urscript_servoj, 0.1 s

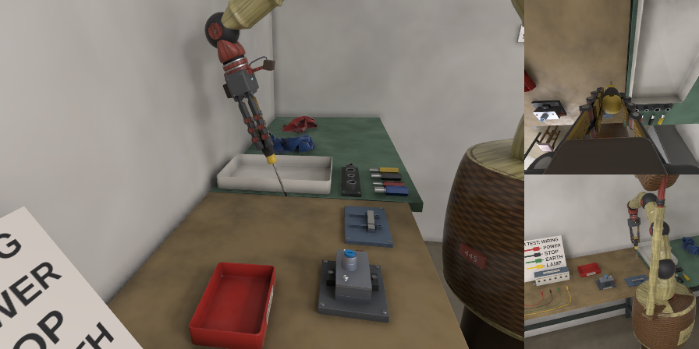R joints 34 36 21 66 -2 77 -6, 547 -357 191, -29 15 -94, -46 -89 0, 31. Torso joints 255. Camera 753 448 412, -22 -91 -36, -97 25 -4
servoj([0.5879, 0.6196, 0.3582, 1.1452, -0.0399, 1.3468, -0.0975])
rq_move(196)
set_torso([0.255])

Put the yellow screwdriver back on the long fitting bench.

servoj([0.5890, 0.6428, 0.3726, 1.1386, -0.0353, 1.2984, -0.0996])
rq_move(255)
